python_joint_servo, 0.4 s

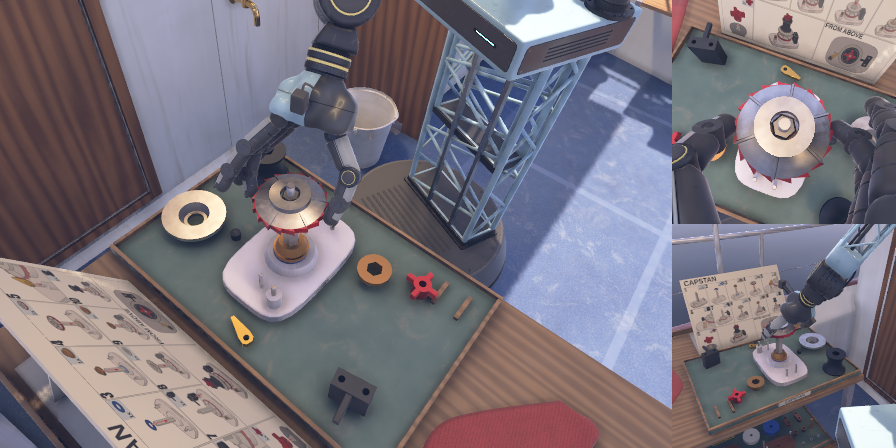R joints 17 38 48 130 39 -18 22, 632 298 175, 46 40 -79, 65 -76 0, 103, tips 0 -65 176, 30 94 177, 0 62 178, -30 98 176. Torso joints 584. Camera 820 709 699, -34 -51 -79, -88 47 7
arm.servo_j([0.301, 0.659, 0.830, 2.276, 0.687, -0.322, 0.392])
arm.gripper.move(0.103)
arm.move_thumb(0.000, -0.065, 0.176)
arm.move_index(0.030, 0.094, 0.177)
arm.move_middle(0.000, 0.062, 0.178)
arm.move_ring(-0.030, 0.098, 0.176)
torso.move(0.584)

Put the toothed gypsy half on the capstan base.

arm.servo_j([0.302, 0.791, 0.828, 2.274, 0.600, -0.429, 0.403])
arm.gripper.move(0.089)
arm.move_thumb(0.000, -0.042, 0.175)
arm.move_index(0.030, 0.095, 0.176)
arm.move_middle(0.000, 0.028, 0.175)
